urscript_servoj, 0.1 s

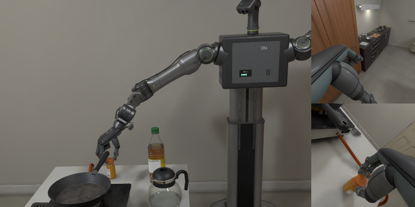R joints -1 62 87 28 -71 68, 489 -786 956, 0 0 -100, 44 -90 0, 30, tips 16 30 147, 29 78 149, 7 78 149, -12 51 67, -26 50 60. L joints 46 121 138 92 -81 114, 433 413 1535, 49 -23 -84, -62 -77 -15, 114, tips 18 13 147, 25 -124 148, 5 -124 149, -15 -125 145, -33 -123 122. Torso joints 888. Camera 1987 -413 1656, -96 -8 -27, -7 100 -6
servoj([-0.0155, 1.0770, 1.5100, 0.4855, -1.2326, 1.1788]) # right
rq_move(188) # right
set_thumb([0.016, 0.030, 0.147]) # right
set_index([0.029, 0.078, 0.149]) # right
set_middle([0.007, 0.078, 0.149]) # right
set_ring([-0.012, 0.051, 0.067]) # right
set_little([-0.026, 0.050, 0.060]) # right
servoj([0.8004, 2.1054, 2.4113, 1.6094, -1.4146, 1.9958]) # left
rq_move(0) # left
set_thumb([0.018, 0.013, 0.147]) # left
set_index([0.025, -0.124, 0.148]) # left
set_middle([0.005, -0.124, 0.149]) # left
set_ring([-0.015, -0.125, 0.145]) # left
set_little([-0.033, -0.123, 0.122]) # left
set_torso([0.888])

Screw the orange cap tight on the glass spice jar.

rq_move(184) # right
set_index([0.029, 0.079, 0.149]) # right
set_middle([0.007, 0.079, 0.149]) # right
servoj([0.8002, 2.1039, 2.4122, 1.6083, -1.4154, 1.9967]) # left
